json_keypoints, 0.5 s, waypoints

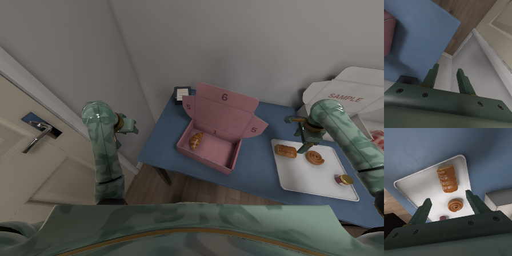R 398 -501 123, -6 -20 -98, 96 -28 0, 83. L 432 281 165, 34 1 -94, -3 100 0, 44. Base. Head 0 55. Camera 111 0 653, 57 0 -82, 0 -100 0
{"right": {"points": [404.9, -476.5, 240.4, 348.8, -486.0, 122.9, 447.5, -515.3, 123.2]}, "left": {"points": [391.3, 280.0, 278.1, 430.6, 312.9, 165.0, 432.4, 248.8, 165.1]}, "base": [0.0, 0.0, 0.000], "head": [0.000, 0.960]}

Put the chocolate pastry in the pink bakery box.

{"right": {"points": [409.9, -477.9, 137.4, 355.7, -487.9, 19.7, 451.7, -515.6, 20.3]}, "left": {"points": [391.1, 280.1, 278.1, 430.5, 312.9, 165.0, 432.2, 248.9, 165.2]}, "base": [0.0, -0.2, 0.001], "head": [-0.002, 0.961]}
